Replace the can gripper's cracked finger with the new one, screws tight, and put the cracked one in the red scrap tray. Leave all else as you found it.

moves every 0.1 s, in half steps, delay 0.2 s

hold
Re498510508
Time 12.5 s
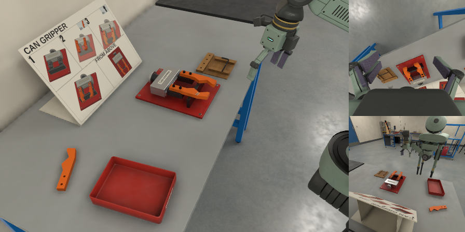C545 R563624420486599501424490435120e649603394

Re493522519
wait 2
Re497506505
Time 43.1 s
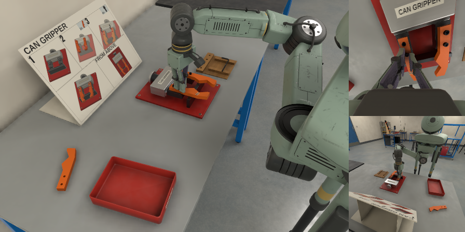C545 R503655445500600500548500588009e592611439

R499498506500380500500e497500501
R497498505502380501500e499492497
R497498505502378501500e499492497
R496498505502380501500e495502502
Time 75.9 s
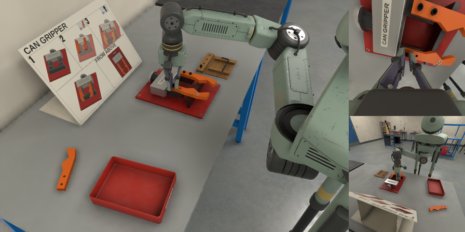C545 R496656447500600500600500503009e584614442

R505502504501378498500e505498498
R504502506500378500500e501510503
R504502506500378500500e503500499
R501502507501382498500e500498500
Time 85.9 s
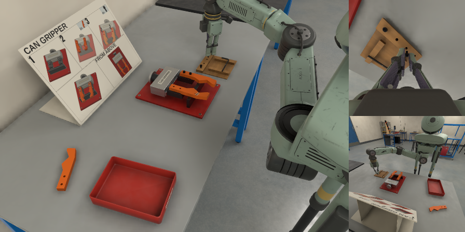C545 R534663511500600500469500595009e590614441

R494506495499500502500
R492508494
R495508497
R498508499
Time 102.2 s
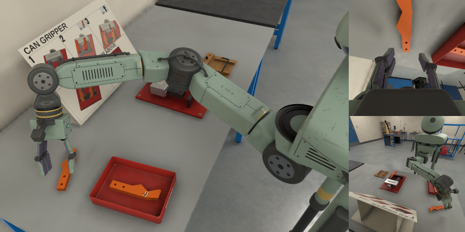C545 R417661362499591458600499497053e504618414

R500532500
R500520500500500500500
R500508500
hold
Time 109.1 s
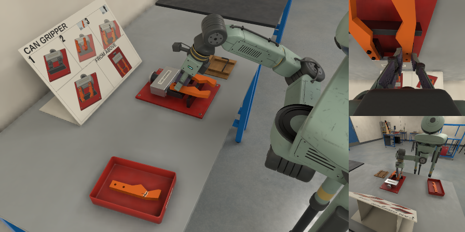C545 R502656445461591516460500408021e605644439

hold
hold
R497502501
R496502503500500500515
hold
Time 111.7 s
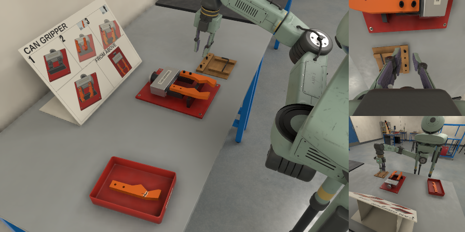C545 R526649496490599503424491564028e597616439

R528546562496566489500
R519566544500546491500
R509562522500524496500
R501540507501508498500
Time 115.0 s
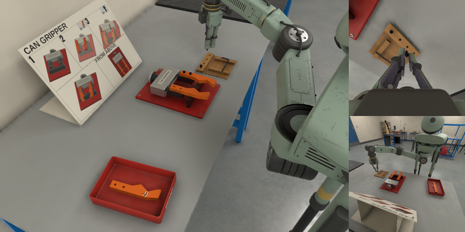C545 R532648508500600500462500592009e586612440

R444490413500402500500e514500498
R442502408498398499500e511508501
R441502405498396499500e504490495
R440502404498394499500e498486495
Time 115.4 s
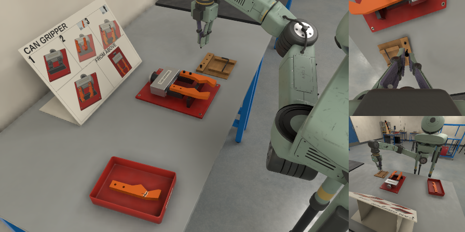C545 R521643492500600501414500551009e589611440

R442500408498396499500e490500502
R439502406497396501500e480512508
R439502406497396501500e476498504
R445502411497402501500e476486499
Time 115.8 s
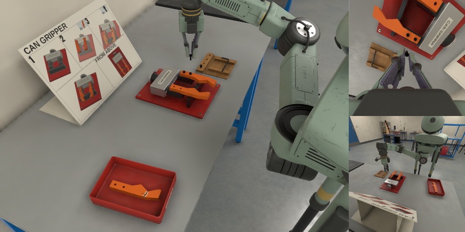C545 R509642472501600501403501477009e587610440

R450502420497412501500e472494502
R460518436497430501500e473514509
R470532452500446500500e481528513
R484536474500468500500e491524509
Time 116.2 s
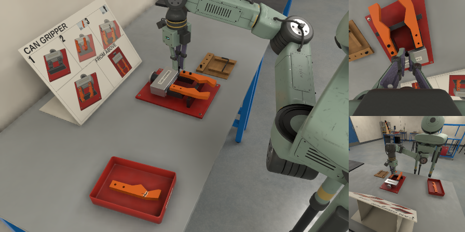C545 R497643454500600500440500420009e582609440

R492530489e499520506
R499518497e503512504
R500508500499500502500e502502501
hold
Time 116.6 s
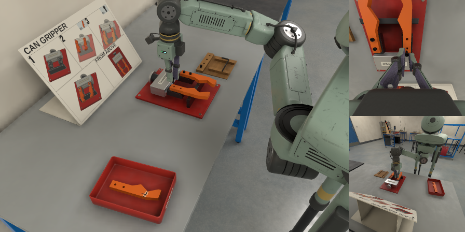C545 R494650449500600500457500410009e580613442

hold
hold
R504502497
R504504495
R504508497
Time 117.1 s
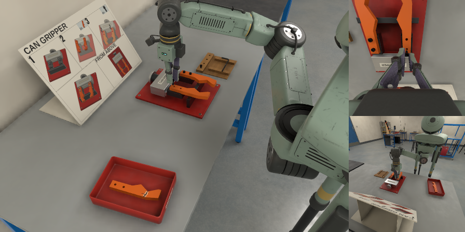C545 R494651449500600500457500410009e581613442

R502510501
R501510503
R500510500
R500510500
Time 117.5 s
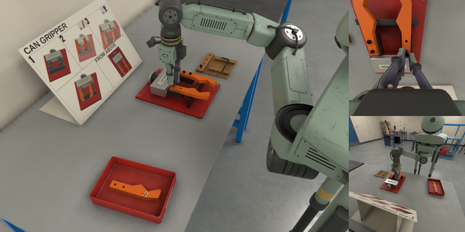C545 R495652449500600500457500410009e582614442

R500510500
R500510500
R500510500
hold
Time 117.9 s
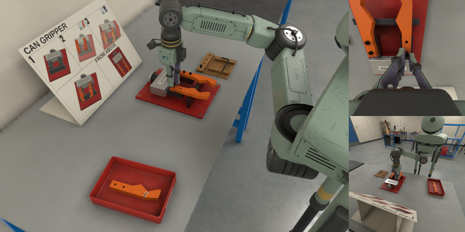C545 R494654449500600500457500410009e582616442

R500502500
hold
hold
R504500502499550497500e503482495
R505498504499600497500
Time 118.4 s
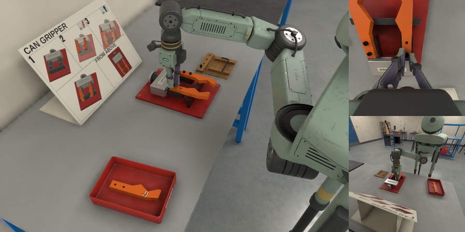C545 R494656449500600500457500410009e582616442

R506498505500620500500e511466487
R507498503502622501500e514462485
R508498502501620498500e510460485
R507498499501622498500e510462485
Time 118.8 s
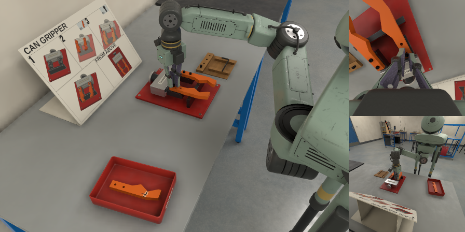C545 R495656450500600500405500468009e584610440

R507498499501622498500e507488495
R508498497500620500500
R506498496500620500500e505498498
R507498495501618498500
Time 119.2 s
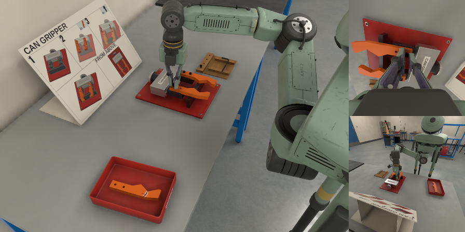C545 R497656450500600500411500546008e586606438

R505498494498622499500e500500500
R503498493498624499500e501498498
R502498492498620499500e499504502
R501498494500620500500e498498499
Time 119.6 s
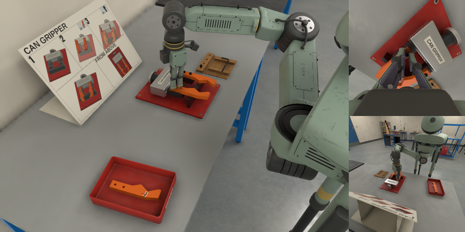C545 R497656448500600500480500598008e587605438

R499498493500622500500e496506503
R498498495498620499500
R496498494498620499500e494504504
R495498496500620500500
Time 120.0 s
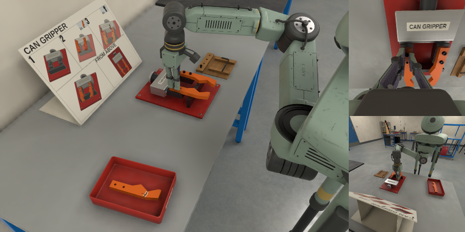C545 R497656447500600500564500577008e586605438

R495498497500624500500e494506504
R494498499500622500500
R496498500500622500500e494506504
R495498502500622500500
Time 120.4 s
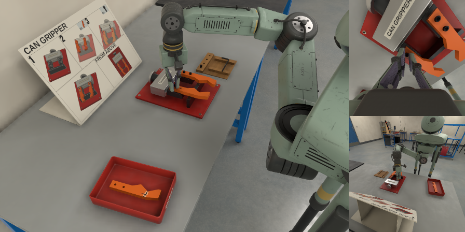C545 R496656447500600500600500499008e585605438

R496498505500624500500e495502502
R496498503500608500505
R500498500500520500500
R504498497500430500500
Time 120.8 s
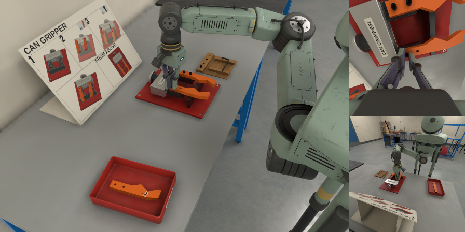C545 R495656447500600500562500421008e584605438

R506500496499388502500
R505502498500380500500e500540513
R505500498500378500500
R505500498500380500500e504506502
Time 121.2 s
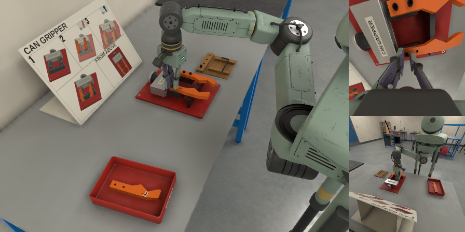C545 R496656447500600500591500459014e584612441

R506502501500380500500e505496498
R507500503500376500500e504504500
R505500504500376500500e504502500
R504500506500380500500e502504501
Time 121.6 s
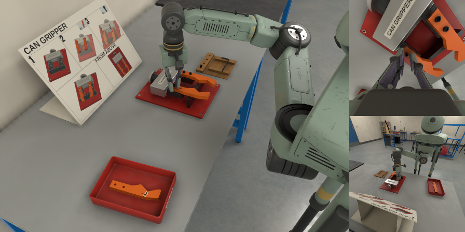C545 R497656447500600500589500546014e585615441

R502500505500382500500e504494497
R502500505500382500500e500500500
R501498507500380500500e501494498
R499500506500376500500e498496499
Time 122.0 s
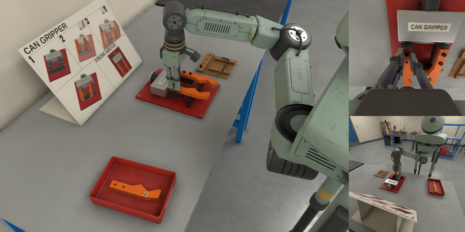C545 R497656448500600500521500598014e585614441

R497502505500380500500e496508503
R496500505500378500500e497500501
R494500504500378500500e495502502
R495498502500380500500e496498500
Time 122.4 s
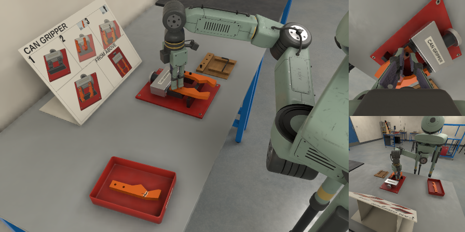C545 R497656449500600500428501569014e585614441

R493500501500378500500e496498500
R493500501500378500500e492506503
R494500499499380502500e496498500
R495500497499380502500e497500501
